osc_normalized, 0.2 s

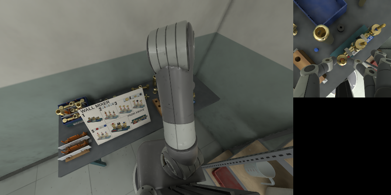R 471 -174 104, 24 -18 -95, -44 -90 5, 29, tips 0 -28 175, 30 94 176, 0 25 178, -30 95 176. Camera 13 147 819, 59 -8 -80, -13 -99 0

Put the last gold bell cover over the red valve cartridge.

[0.000, 0.000, -0.026, 0.000, 0.000, 0.000, 0.81, 0.000, 0.000, 0.000, 0.000, 0.000, 0.000, 0.000, 0.000, 0.000, 0.000, 0.000, 0.000]
